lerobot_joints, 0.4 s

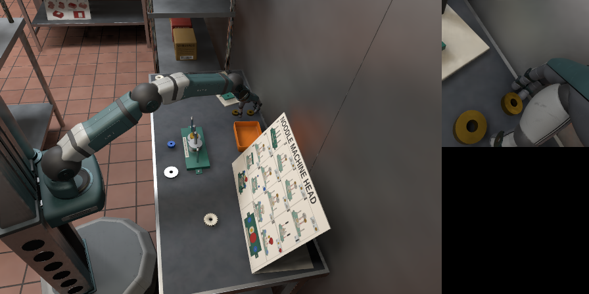R joints -5 58 47 38 0, 827 87 15, 0 0 -100, 100 9 0, 69, tips 15 8 124, 24 96 126, 6 87 125. Torso joints 505. Base. Camera 193 -738 883, 36 58 -73, 89 -46 7
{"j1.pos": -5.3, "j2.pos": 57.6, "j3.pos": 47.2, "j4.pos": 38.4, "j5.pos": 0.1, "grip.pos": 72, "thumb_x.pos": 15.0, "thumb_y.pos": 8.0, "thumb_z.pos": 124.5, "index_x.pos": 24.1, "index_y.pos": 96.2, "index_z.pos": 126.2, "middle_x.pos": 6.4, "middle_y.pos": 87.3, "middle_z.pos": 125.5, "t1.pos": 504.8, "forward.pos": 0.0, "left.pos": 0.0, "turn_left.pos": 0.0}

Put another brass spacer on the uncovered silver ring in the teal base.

{"j1.pos": -5.3, "j2.pos": 57.6, "j3.pos": 47.2, "j4.pos": 38.4, "j5.pos": 0.1, "grip.pos": 61, "thumb_x.pos": 15.0, "thumb_y.pos": 16.2, "thumb_z.pos": 124.5, "index_x.pos": 23.9, "index_y.pos": 100.1, "index_z.pos": 125.8, "middle_x.pos": 6.4, "middle_y.pos": 77.8, "middle_z.pos": 125.5, "t1.pos": 504.8, "forward.pos": 0.0, "left.pos": 0.0, "turn_left.pos": 0.0}
